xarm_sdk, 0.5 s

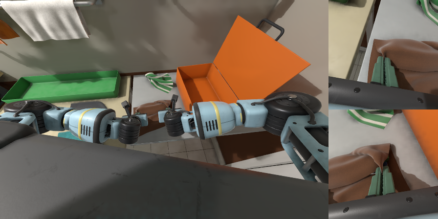R 500 41 803, 70 19 -68, 28 -96 2, 3. L 445 197 800, 69 20 -70, 29 -96 0, 2. Base. Head 9 57. Camera 178 11 1308, 53 9 -84, 16 -99 0
right.set_servo_cartesian([499.5, 41.2, 802.5, 178.2, -46.8, 17.8])
right.set_gripper_position(20)
left.set_servo_cartesian([444.8, 197.1, 800.1, 179.9, -45.9, 16.7])
left.set_gripper_position(19)
base.move(0.0, 0.0, 0.0)
head.move(9.3, 57.2)

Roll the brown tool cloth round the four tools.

right.set_servo_cartesian([500.2, 40.9, 802.4, 178.1, -46.8, 17.7])
right.set_gripper_position(136)
left.set_servo_cartesian([444.8, 197.1, 800.1, 180.0, -45.9, 16.7])
left.set_gripper_position(135)
head.move(9.2, 57.2)
